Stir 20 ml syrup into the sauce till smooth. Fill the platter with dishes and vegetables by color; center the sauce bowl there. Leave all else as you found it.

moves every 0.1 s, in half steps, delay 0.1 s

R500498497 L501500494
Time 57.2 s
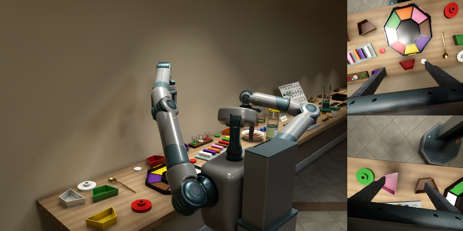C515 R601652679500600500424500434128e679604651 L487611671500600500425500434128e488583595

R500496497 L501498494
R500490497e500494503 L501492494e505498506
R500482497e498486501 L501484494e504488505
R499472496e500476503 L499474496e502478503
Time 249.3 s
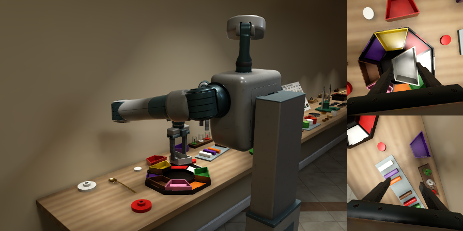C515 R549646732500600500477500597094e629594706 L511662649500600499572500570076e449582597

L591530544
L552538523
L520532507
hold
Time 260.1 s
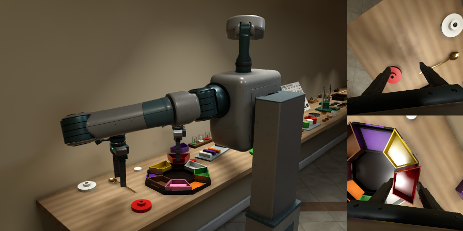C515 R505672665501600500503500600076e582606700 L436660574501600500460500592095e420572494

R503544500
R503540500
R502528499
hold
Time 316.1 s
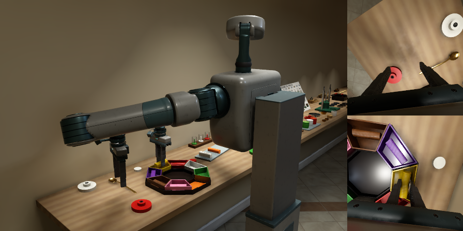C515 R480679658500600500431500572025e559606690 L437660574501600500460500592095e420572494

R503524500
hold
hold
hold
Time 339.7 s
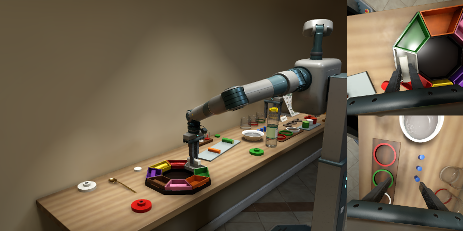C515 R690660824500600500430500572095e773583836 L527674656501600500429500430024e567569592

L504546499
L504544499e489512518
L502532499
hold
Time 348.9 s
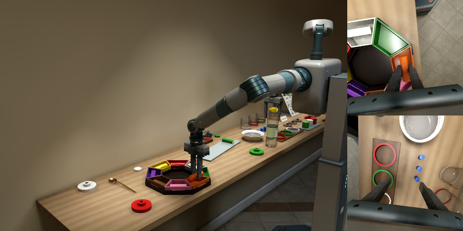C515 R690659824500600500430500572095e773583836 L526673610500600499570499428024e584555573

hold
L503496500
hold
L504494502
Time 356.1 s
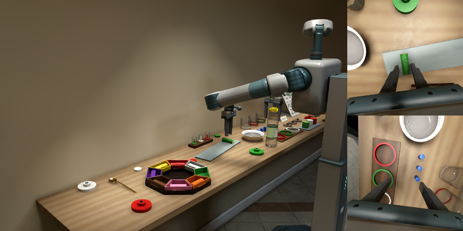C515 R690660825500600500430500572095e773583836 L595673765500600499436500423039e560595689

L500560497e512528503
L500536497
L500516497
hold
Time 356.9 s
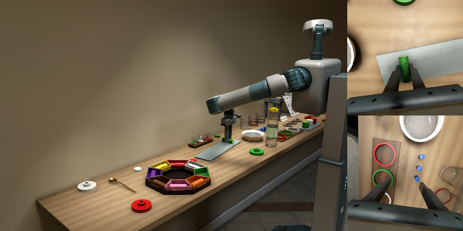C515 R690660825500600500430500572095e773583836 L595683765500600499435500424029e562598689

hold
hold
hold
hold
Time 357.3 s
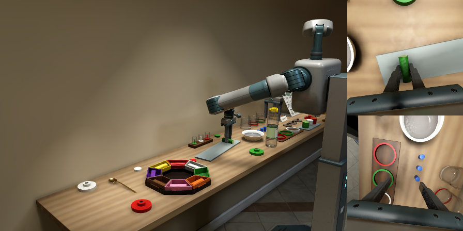C515 R690660825500600500430500572095e773583836 L595683765500600499435500424028e562598689

L500500497502500499494
hold
hold
hold
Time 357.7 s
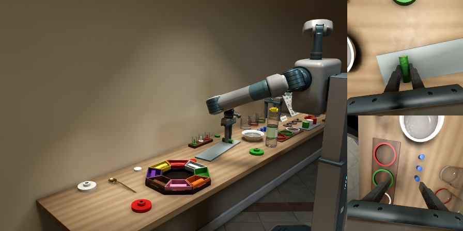C515 R690660825500600500430500572095e773583836 L595683765501600500435500424026e561598688

L500474497
L499446496
L492404486
L486380465500502500500
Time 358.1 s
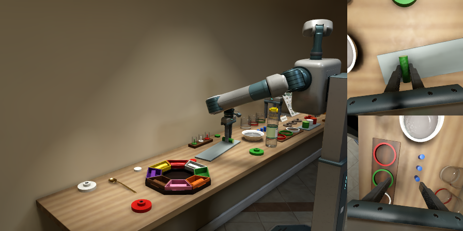C515 R690660825500600500430501572095e773583836 L595678765501600500435500424026e560595688

L466396425500512500500e458438431
L451432384499524498500e456448391
L438468354497532500500e459460358
L434486342499532498500e468468341
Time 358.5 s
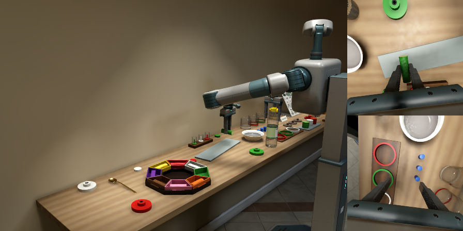C515 R690660825500600500430500572095e773583836 L589663752500600500429501429026e553586671

L432496339500532500500e481470334
L433498340500530500500e492468333
L433500340498530501500e504466332
L436498341497530500500e515464334
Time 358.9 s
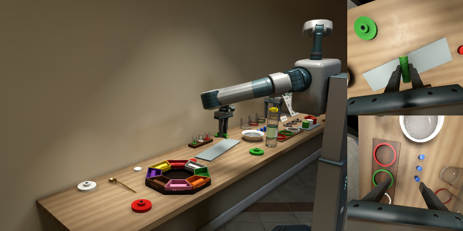C515 R690660824500600500430500572095e774583836 L577662726501600501417501444026e550580642

L433498340497530500500e526462335
L433498340500530500500e538458341
L433498340500530500500
L434498342500530500500
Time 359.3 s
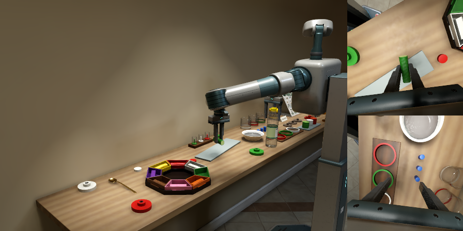C515 R690660824500600500430500572095e773583836 L566662699501600500409501459026e556573614

L434498342500530500500
L434498342498530501500
L434498342498530501500
L434498342498530501500
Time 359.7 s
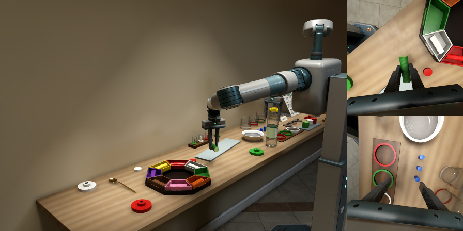C515 R690660824500600500430500572095e773583836 L554662673501600500403501476026e567566591

L434498342498530501500
L434500345500530503500
L438516354501528502500
L447534372500526500500e537484460
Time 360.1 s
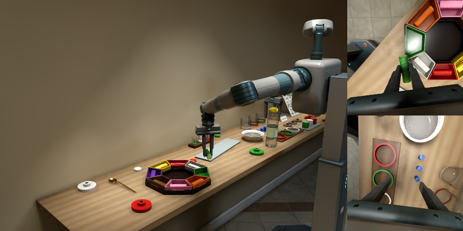C515 R690660824500600500430500572095e773583836 L543663647501600500400501493026e579559577

L465550414
L482554453498510501500
L495540484
hold
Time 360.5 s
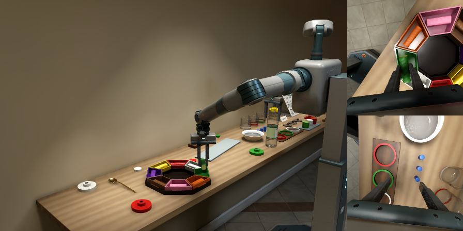C515 R690659824500600500430500572095e773583836 L537671633501600500400501502026e580559576

hold
hold
hold
hold
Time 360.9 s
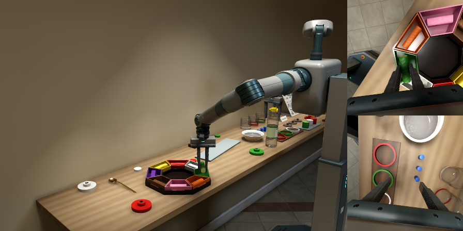C515 R690659824500600500430500572095e773583836 L537672633501600500400501503026e580559576

hold
hold
L504496502
L505496504
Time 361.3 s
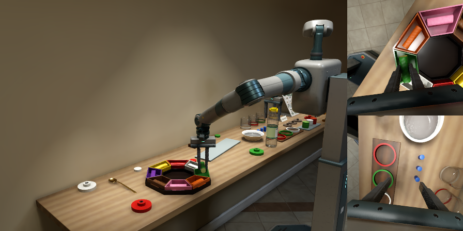C515 R690660824500600500430500572095e773583836 L537673633501600500400501503026e580559576

hold
hold
hold
L499510498500498500500
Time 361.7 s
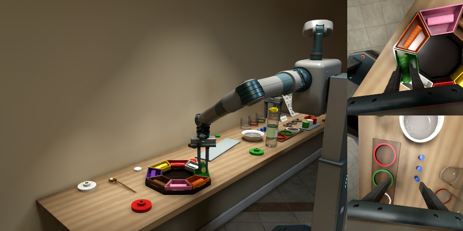C515 R690660824500600500430500572095e773583836 L537672633501600500400501503026e580559576

L497524500
L497538500
L500546500
L502546499
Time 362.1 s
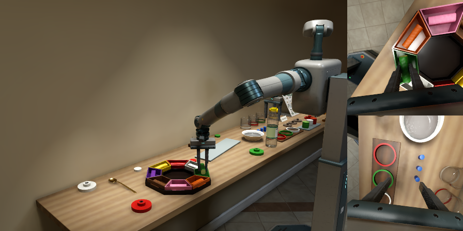C515 R690660824500600500430500572095e773583836 L536677633501600500400501502026e578561578

L502540499
L503524500
hold
hold
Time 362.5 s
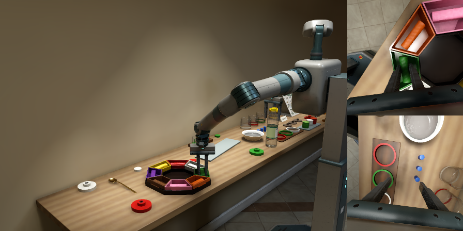C515 R690660824500600500430500572095e773583836 L536683633501600500400501502026e576563580

hold
hold
hold
L502498499500498500510
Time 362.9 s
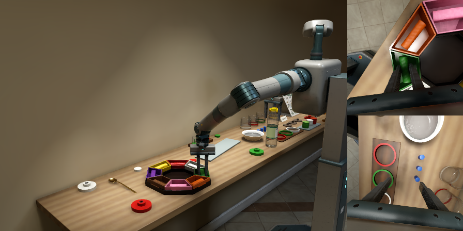C515 R690660824500600500430500572095e773583836 L536683633501600500400501502026e576563580

L502498499500498500505
hold
hold
L503486500
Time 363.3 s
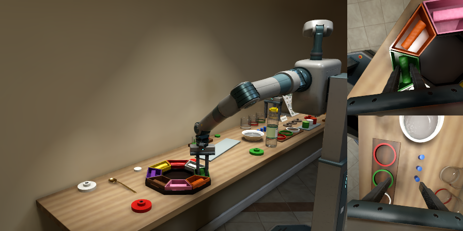C515 R690660824500600500430500572095e773583836 L536684633501600500400501501031e576563580

L503464500
L505428504
L508394511
L527388540500496497493
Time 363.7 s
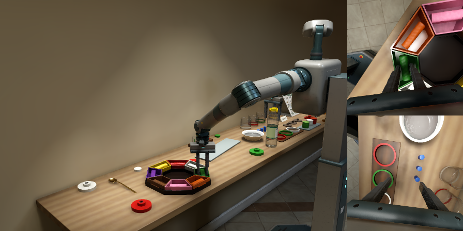C515 R689660824500600500430501572095e773583836 L536677633501600500400501501031e579560577

L552412576503488490500
L576448611502482483500
L588478631504478479500
L592494639504476479500
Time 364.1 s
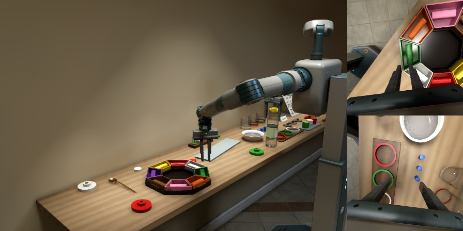C515 R690659824500600500430500572095e773583836 L543663643505600501400505495024e579559577

L594500639504476479500e438536571
L594500639504476479500e438536581
L596500641504476479500e437532590
L596500641504476479500
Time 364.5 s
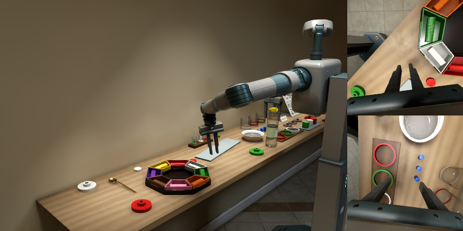C515 R690659824500600500430500572095e773583836 L560663670517598505404518480024e567566592

L594500642504478479500
L593500640504478479500
L593500640506476481500
L593500640508476481500
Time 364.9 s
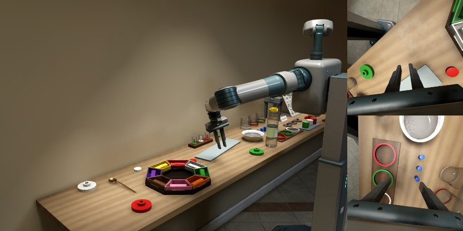C515 R690660824500600500430501572095e773583836 L575664694528596510410529468024e558573609

L594500642510476483500
L592500643512476483500e472540609
L592500643512476483500
L590500643512476483500
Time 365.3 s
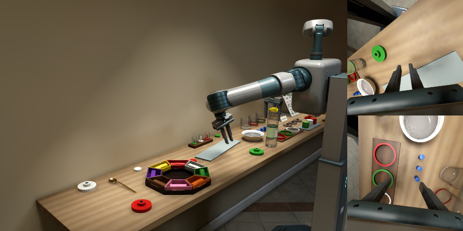C515 R690660824500600500430500572095e773583836 L591664718535592519419540458024e553580627

L590498643512476483500
L590498643512476483500
L590498643512476483500e504552615
L587500640512478483500e510552613
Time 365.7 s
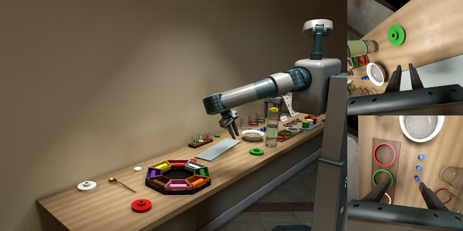C515 R690660825500600500430500572095e773583836 L606664742541586529430550450024e552589646

L584498635514478485500e517552610
L572498616512480486500e520548593
L557498590510484490500
L536498558507490492500
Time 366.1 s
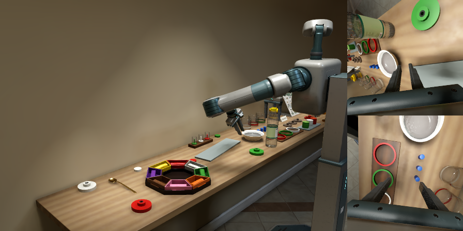C515 R690660825500600500430501572095e773583836 L620664764544581539441559445024e555597663

L517498530505494496500
hold
hold
hold
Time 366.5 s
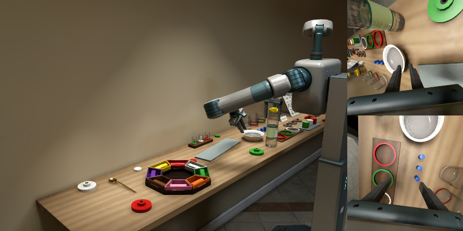C515 R690660825500600500430500572095e773583836 L623664770545579543444562445024e556599666

L500498497
hold
hold
hold
